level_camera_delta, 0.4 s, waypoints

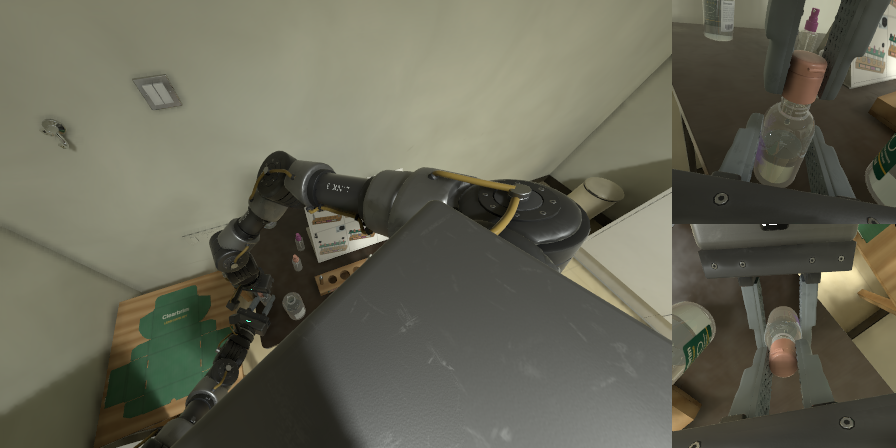R -257 768 258, 0 100 0, -99 0 13, 22. L -255 826 261, 30 22 93, 95 0 -30, 37. Base. Head -44 54. Camera 864, 0 81 58, 100 0 0

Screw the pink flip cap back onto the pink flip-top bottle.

R501500501500500500491 L500500500500500500491 B500500500 E501500
